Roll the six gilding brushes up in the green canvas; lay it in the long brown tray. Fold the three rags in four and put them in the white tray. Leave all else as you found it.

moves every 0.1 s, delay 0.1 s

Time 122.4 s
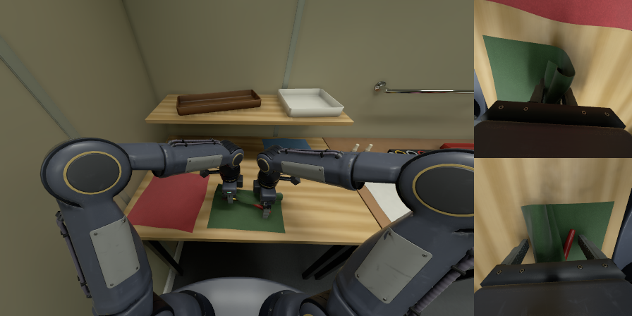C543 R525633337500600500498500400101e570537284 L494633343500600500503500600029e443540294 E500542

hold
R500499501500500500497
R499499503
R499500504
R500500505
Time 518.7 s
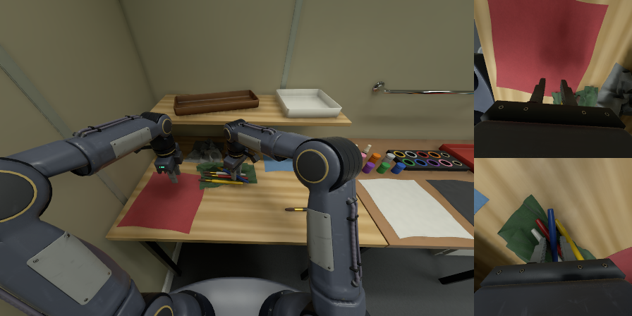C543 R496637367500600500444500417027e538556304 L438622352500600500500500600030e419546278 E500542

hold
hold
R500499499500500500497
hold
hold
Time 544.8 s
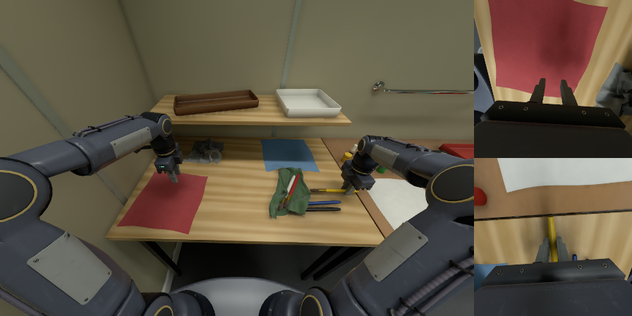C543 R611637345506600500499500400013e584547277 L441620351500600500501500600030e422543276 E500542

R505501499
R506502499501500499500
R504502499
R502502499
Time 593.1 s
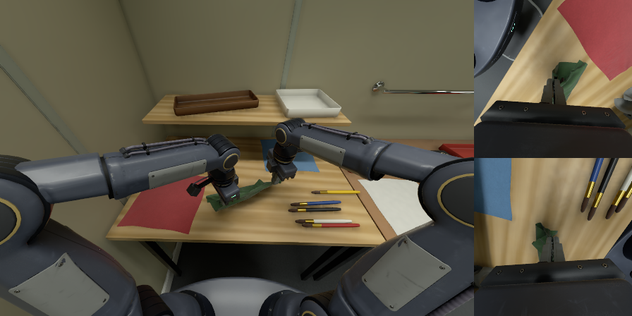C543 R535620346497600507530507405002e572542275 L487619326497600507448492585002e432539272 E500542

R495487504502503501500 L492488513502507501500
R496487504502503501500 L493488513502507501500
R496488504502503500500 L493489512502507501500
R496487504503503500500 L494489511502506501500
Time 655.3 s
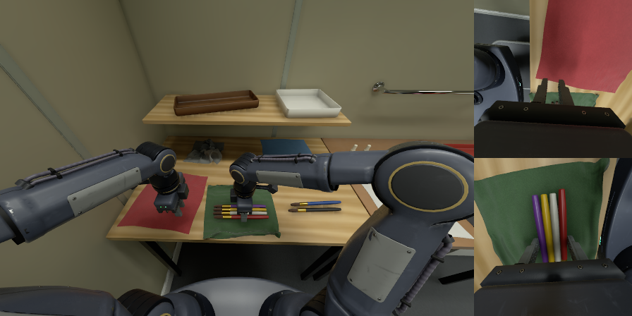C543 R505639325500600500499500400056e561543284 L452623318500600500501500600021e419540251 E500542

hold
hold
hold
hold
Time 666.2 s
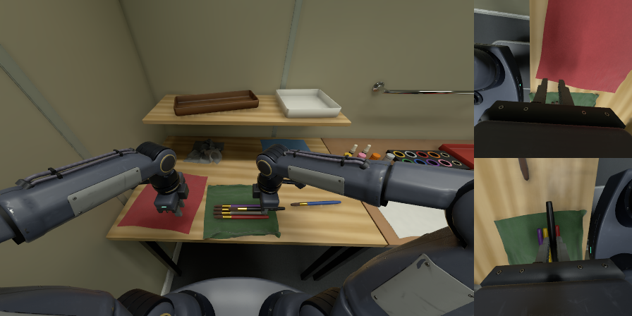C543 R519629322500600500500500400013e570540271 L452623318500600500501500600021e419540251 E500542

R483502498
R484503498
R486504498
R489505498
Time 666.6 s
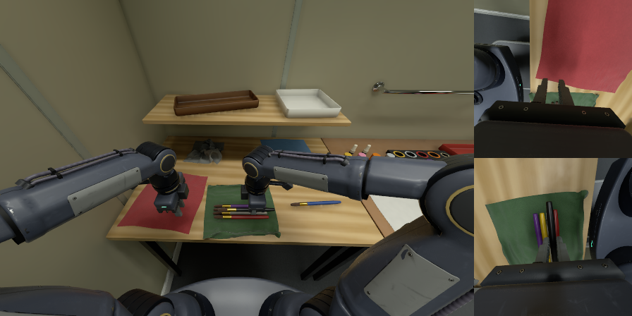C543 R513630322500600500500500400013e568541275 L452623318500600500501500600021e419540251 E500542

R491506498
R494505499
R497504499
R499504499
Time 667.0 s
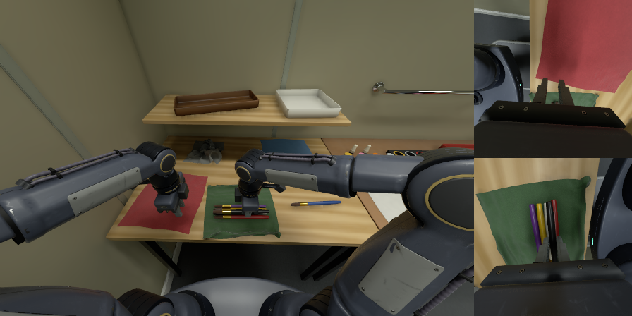C543 R508633321500600500500500400013e565541278 L452623318500600500501500600021e419540251 E500542

R500504499
R500503499
hold
R500501499
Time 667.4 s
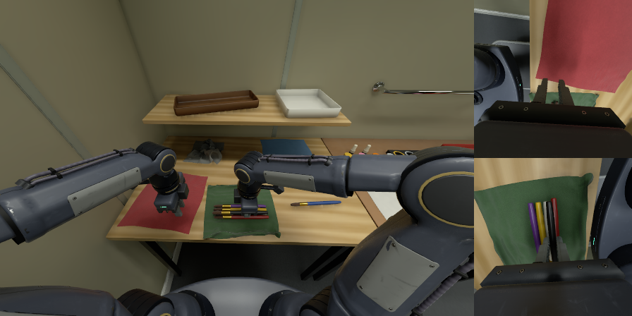C543 R508634321500600500500500400013e565541279 L452623318500600500501500600021e419540251 E500542

hold
hold
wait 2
R500500499
R500501499
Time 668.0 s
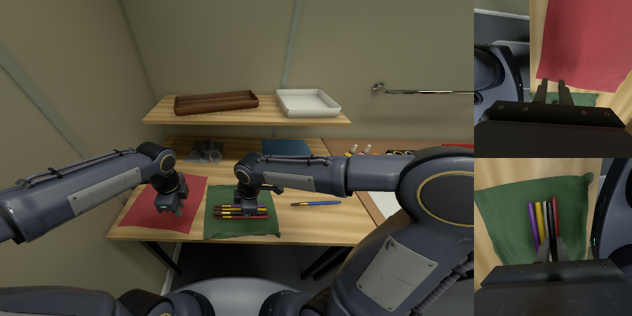C543 R508635321500600500500500400013e564542279 L452623318500600500501500600021e419540251 E500542

R501501499
hold
hold
hold
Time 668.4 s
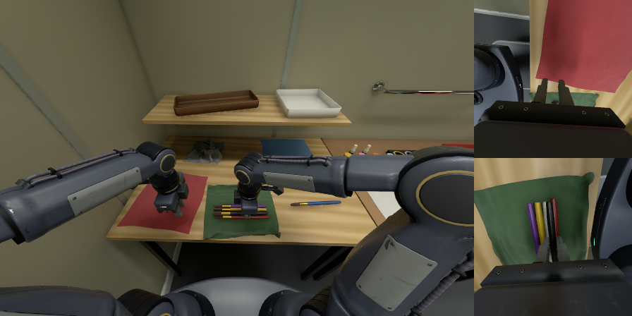C543 R508635321500600500500500400013e564542279 L453623318500600500501500600021e419540251 E500542

R500500499500501500510
R500500499500501500507
hold
hold
hold
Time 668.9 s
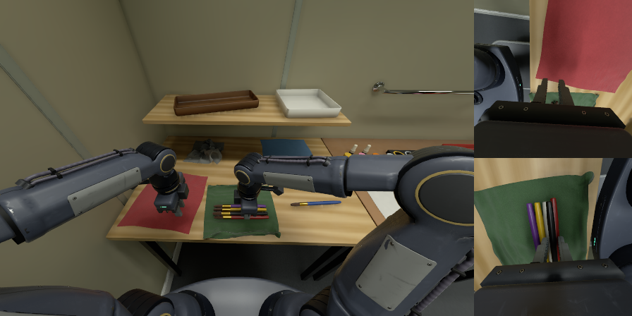C543 R508635321500600500499500400020e564542279 L452623318500600500501500600021e419540251 E500542

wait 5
R500499500
R500498500
R500496499
R500494498
R500493499
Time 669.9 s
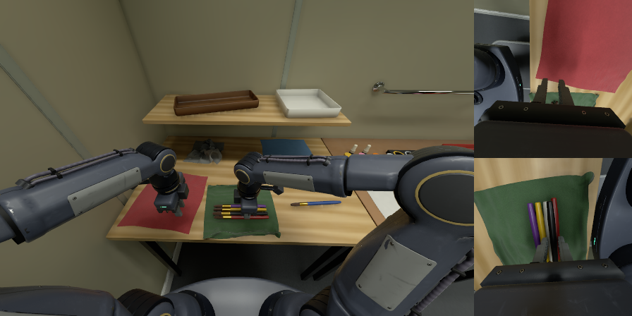C543 R508634321500600500499500400020e565541279 L452623318500600500501500600021e419540251 E500542

R501493499
R502493499
R503492500
R510491501
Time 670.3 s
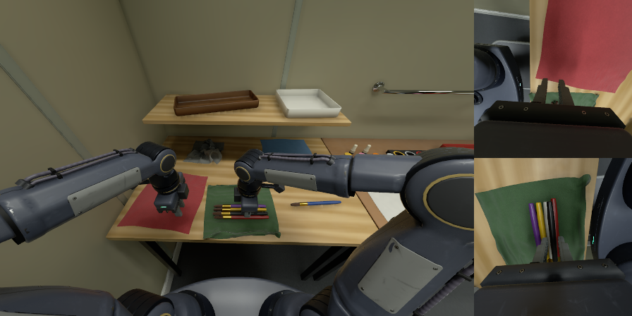C543 R509631321500600500499500400020e565541277 L452623318500600500501500600021e419540251 E500542

R521490502
R529492504
R533495505500499500500
R536498506
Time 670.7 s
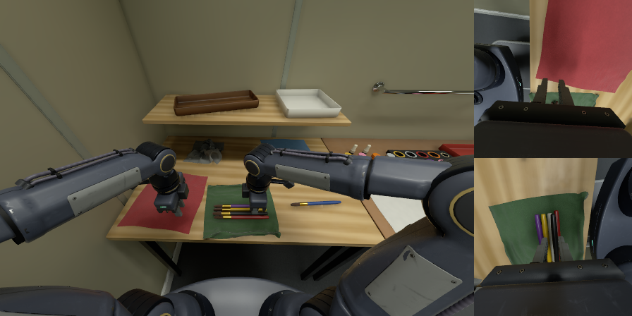C543 R518628323499600500499500400020e571540271 L453623318500600500501500600021e419540251 E500542

R541499506
R546500507500499499500
R551500508
R552500509500499500500
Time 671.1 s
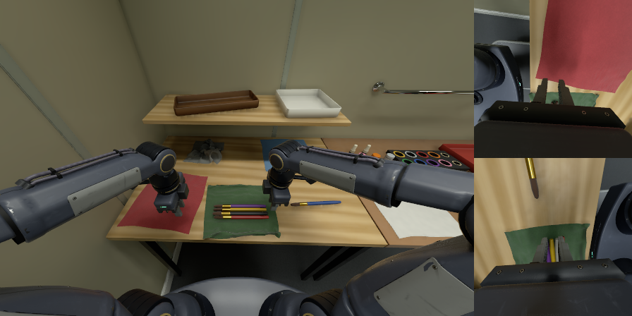C543 R536628326500600500501500400020e576540264 L452623318500600500501500600021e419540251 E500542

R552500509
R552500509501499500500
R548500508
R542501506500499499500
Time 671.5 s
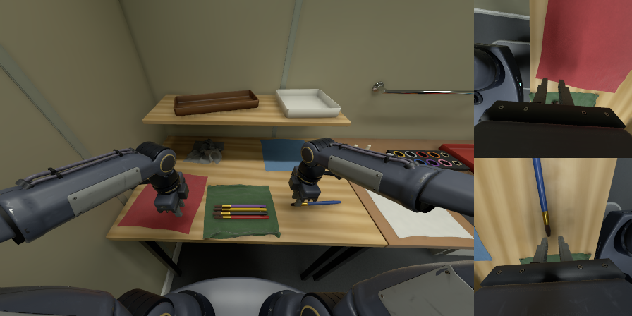C543 R558628330499600500502500400020e578541259 L452623318500600500501500600021e419540251 E500542

R536501505500499499500
R528501504500499499500
R521501502
R516502501500499500500
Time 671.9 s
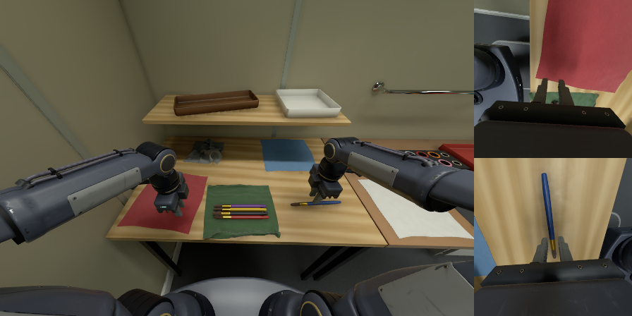C543 R573629332500600500503500400020e579541260 L452623318500600500501500600021e419540251 E500542

R514503501
R513504501
R511505501
R509506500
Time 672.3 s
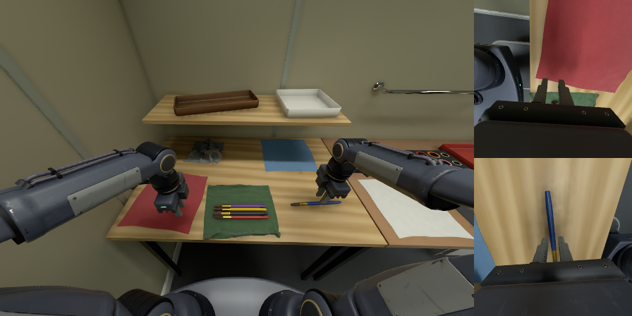C543 R579631333499600500504500400020e579541261 L452623318500600500501500600021e419540251 E500542

R507506500
R505505500
R503504500
R501503499
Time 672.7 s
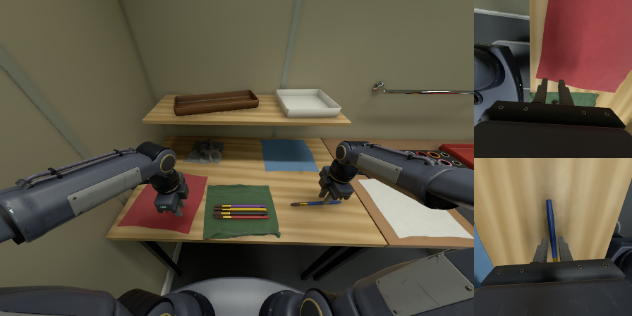C543 R582633333500600500504500400020e580542262 L452623318500600500501500600021e419540251 E500542

R500502499
R500501499
hold
hold
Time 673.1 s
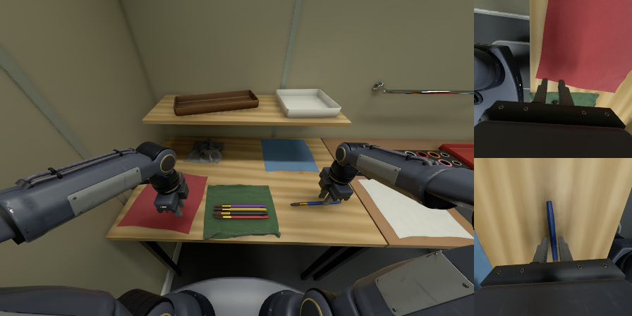C543 R582634333500600500504500400020e580542263 L452623318500600500501500600021e419540251 E500542

hold
hold
hold
R499499499
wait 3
R500500499
R500502499500499500500
R500504499
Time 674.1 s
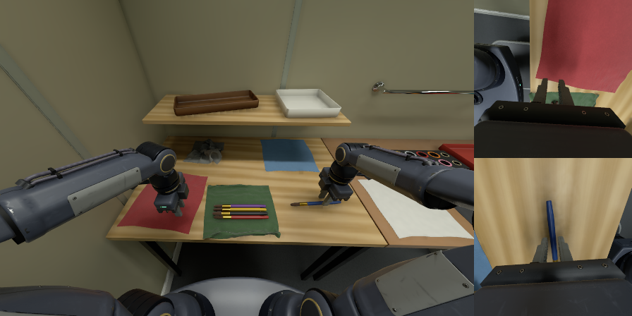C543 R582635333500600500504500400020e580542263 L452623318500600500501500600021e419540251 E500542

R500505499
R500506499
R500506499
R500504499
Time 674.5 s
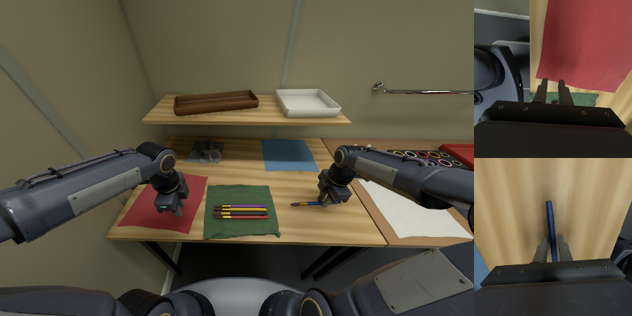C543 R582637333500600500505500400020e580542264 L452623318500600500501500600021e419540251 E500542

R500503499
R500502499
R500501499
hold
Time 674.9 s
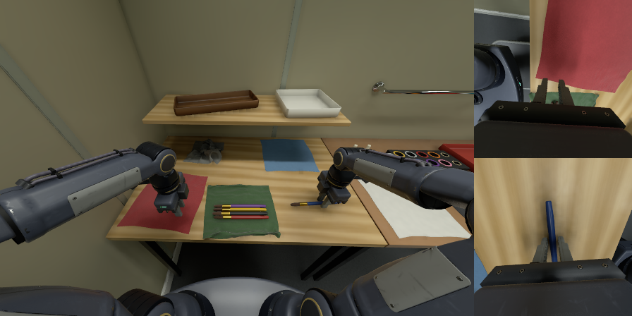C543 R582639333500600500505500400020e580542264 L452623318500600500501500600021e419540251 E500542

R499500499
hold
hold
R500499499500500500497
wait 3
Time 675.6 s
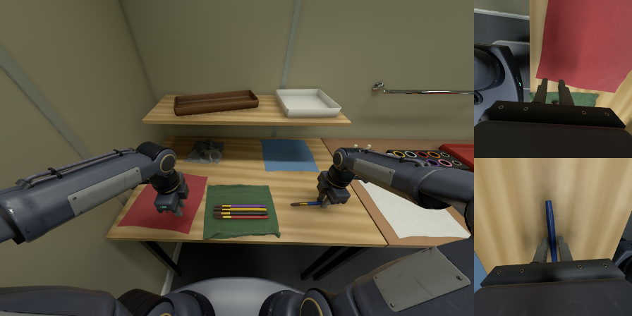C543 R582639333500600500505500400017e580542265 L452623318500600500501500600021e419540251 E500542

R500499500501500500497
hold
R500499499500500500497
hold
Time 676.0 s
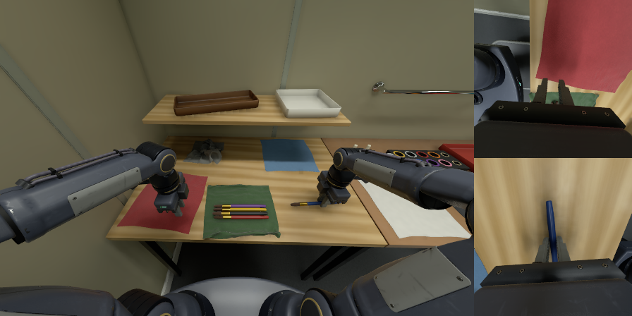C543 R582639333500600500505500400014e580542264 L452623318500600500501500600021e419540251 E500542

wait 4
R500498499500500500496
R499497499
R499494499
R499491499
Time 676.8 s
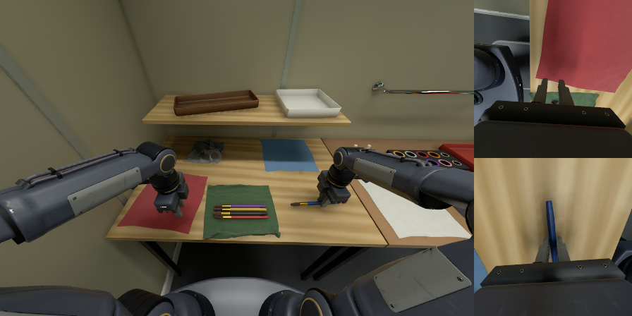C543 R582638333500600500505500400014e580542264 L452623318500600500501500600021e419540251 E500542

R498488499500500500505
R496487499
R489484499500501500500
R480482498
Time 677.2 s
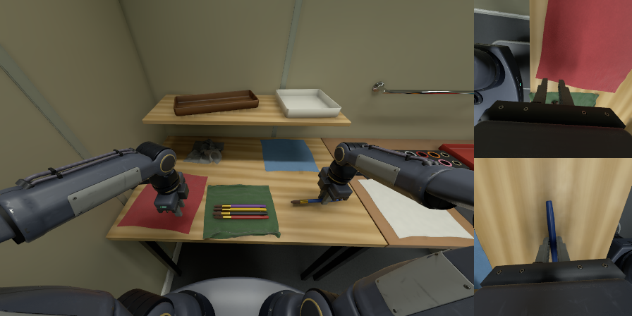C543 R579632333500600500504500400013e579542262 L452623318500600500501500600021e419540251 E500542

R472484497500501500500
R467490497500502500500
R462495496
R456497496
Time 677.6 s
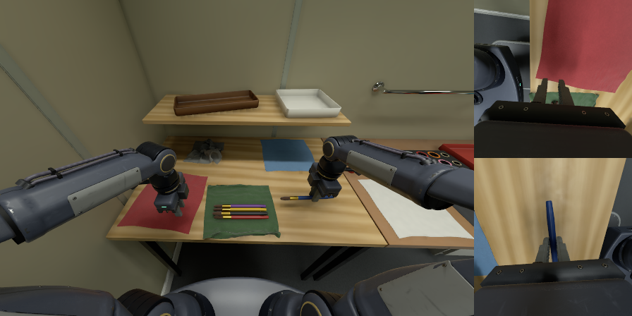C543 R566628332500600500502500400013e578541260 L452623318500600500501500600021e419540251 E500542

R449498496500501500500
R444499495
R443499495
R445499495
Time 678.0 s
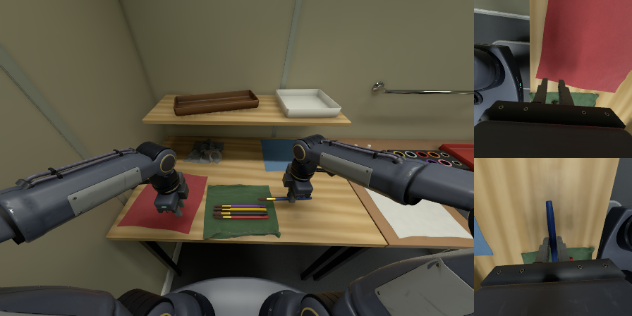C543 R543627331500600500501500400013e576541266 L452623318500600500501500600021e419540251 E500542

R447499495500501501500
R451499496
R461499496501501500500
R469500496501501500500
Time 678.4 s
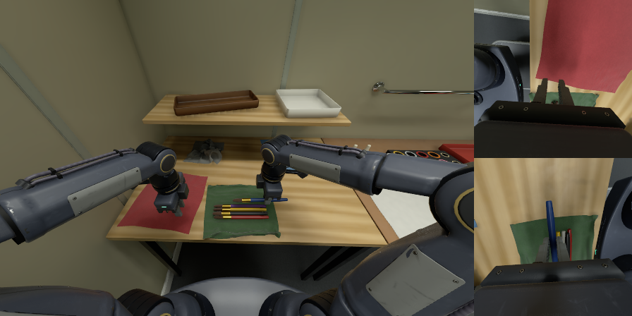C543 R522627329501600500500500400013e570541274 L452623318500600500501500600021e419540251 E500542

R477501497
R481502498
R483504498
R485505498
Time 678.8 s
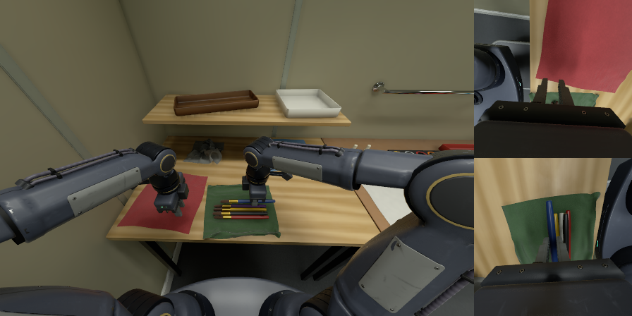C543 R513628329500600500499500400013e566542278 L452623318500600500501500600021e419540251 E500542

R488506498
R490506499
R494506499
R496505499
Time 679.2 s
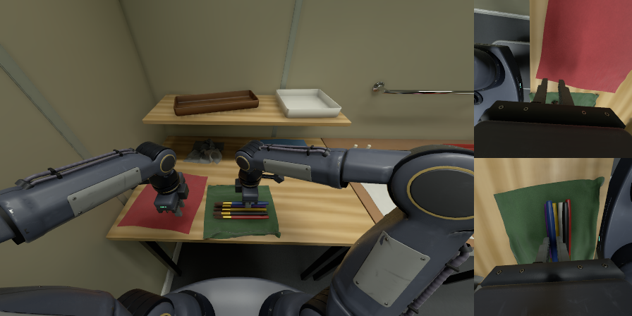C543 R509631328500600500499500400013e564542281 L452623318500600500501500600021e419540251 E500542

R499504499
R500504499
R500504499
R500503499
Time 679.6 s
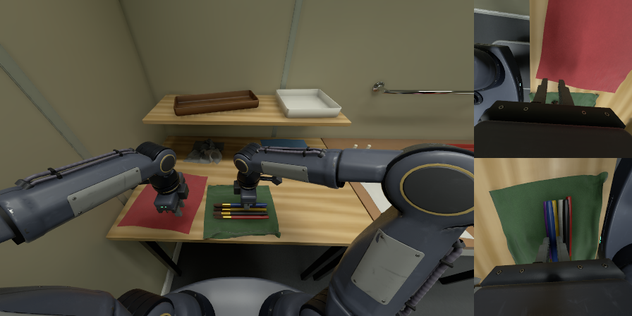C543 R508633328500600500499500400013e563543282 L452623318500600500501500600021e419540251 E500542

R500502499
R500502499
hold
R500500500
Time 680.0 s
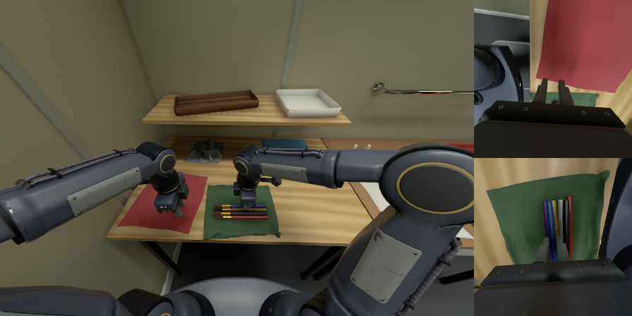C543 R508634328500600500499500400013e563543283 L452623318500600500501500600021e419540251 E500542

R500500500
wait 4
R501499499
hold
hold
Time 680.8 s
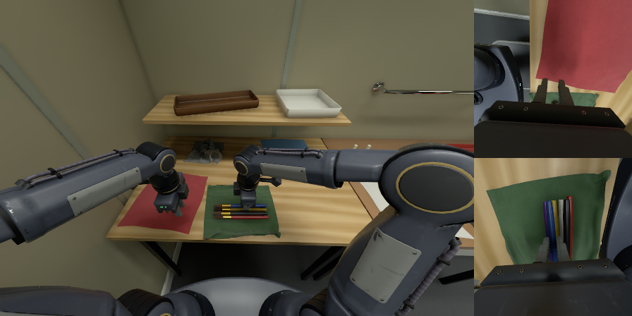C543 R508634328500600500499500400013e563543283 L453623318500600500501500600021e419540250 E500542

hold
R500501499
hold
R501502499
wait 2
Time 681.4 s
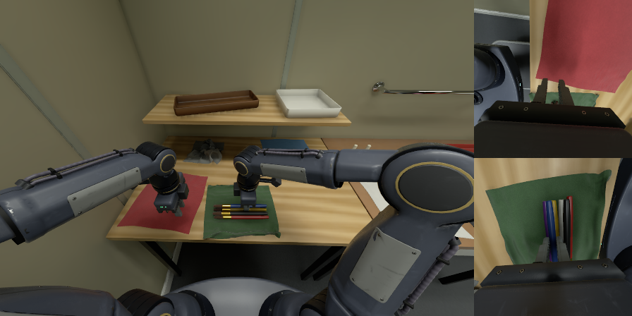C543 R508635328500600500499500400013e563543283 L452623318500600500501500600021e419540250 E500542

hold
hold
R500500499500500500510
R500500499500500500505
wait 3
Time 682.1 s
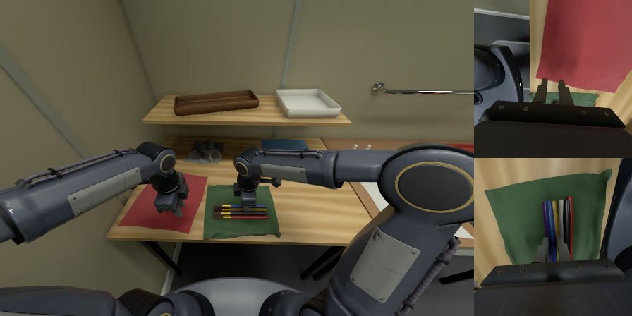C543 R508635328500600500499500400019e563543283 L452623318500600500501500600021e419540250 E500542

hold
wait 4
R500498499
R500497499
R500495500
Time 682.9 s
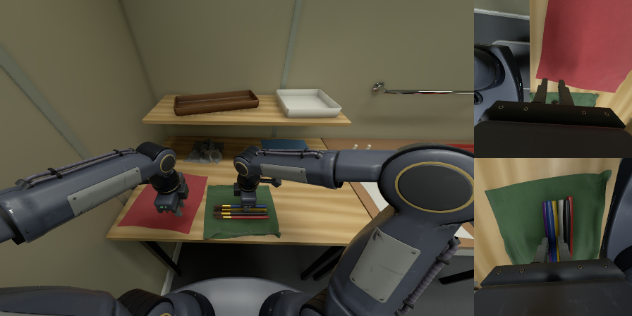C543 R508635328500600500499500400018e563543283 L452623318500600500501500600021e419540250 E500542

R500494500
R500492499
R501492499
R501492499 L504500497
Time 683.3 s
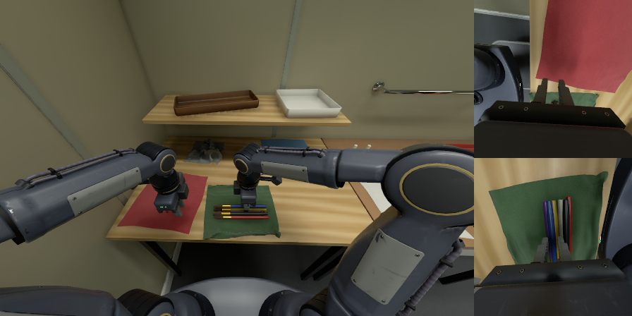C543 R508632328500600500499500400018e563542282 L452623318500600500501500600021e419540250 E500542

R501492499 L509501494
R501493498 L510501494
hold
hold
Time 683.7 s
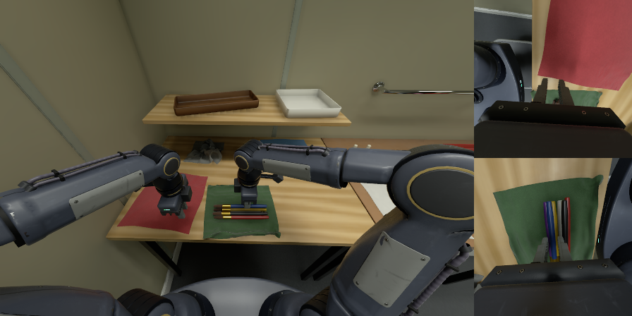C543 R509629328500600500499500400018e564542281 L455623316500600501501499600021e419540251 E500542

L500499499
hold
R502497496500500500507 L507500495500500500505
R506494490 L518503489
R510493485 L526504485
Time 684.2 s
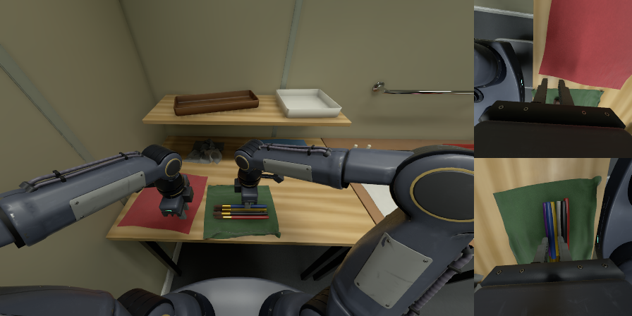C543 R506631329500600500499500400018e561544282 L454626317500600500501500600021e416542252 E500542

R512495481 L529505484
R513498478 L527506485
R515500475 L524507487
R516502473 L522507489
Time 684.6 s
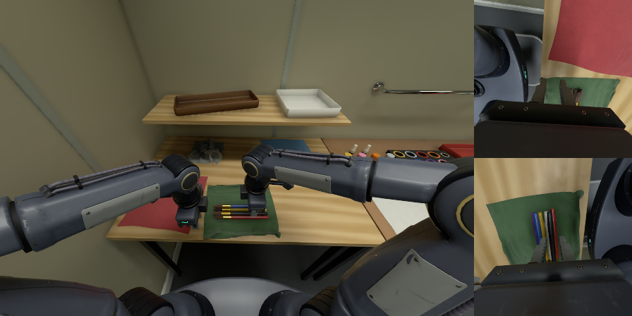C543 R515627317500600500499500400025e570540270 L470626308500600500501500600026e421540254 E500542

R515504473 L519507491
R512504477 L517507492
R508504483 L515507494
R505506488 L513508495
